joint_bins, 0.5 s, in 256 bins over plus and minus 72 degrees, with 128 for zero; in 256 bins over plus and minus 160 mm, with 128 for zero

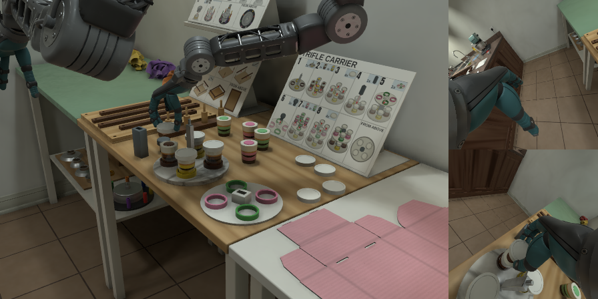R joints -1 21 -35 93 -12 -54 51, 456 -156 131, 1 0 -100, 100 -9 1, 50, tips 15 14 124, 24 79 125, 6 80 125, -10 42 56. L joints 28 15 -32 82 9 -66 31, 632 148 282, 0 0 -100, -100 0 0, 96, tips 15 12 123, 21 -106 124, 4 -106 125, -13 -107 122. Torso joints 768. Base. Camera -246 750 551, 46 -79 -40, -87 -50 -1

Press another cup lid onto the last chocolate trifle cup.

130 124 127 114 125 137 130 94 128 128 128 128 128 128 128 128 128 128 128 128 128 128 128 128 128 128 128 255 128 128 128 128 128 128 128 128 128 128 128 128 128 128 128 128
